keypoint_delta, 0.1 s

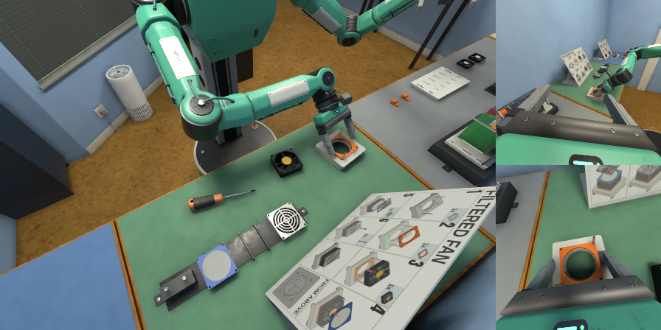R 285 584 476, 42 72 -56, -80 0 -60, 94. L 558 306 751, -43 18 -88, -85 23 47, 110. Base. Camera 630, -3 83 56, 100 4 0

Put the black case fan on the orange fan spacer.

R499474500 L500500500500500500500500500 B500500500
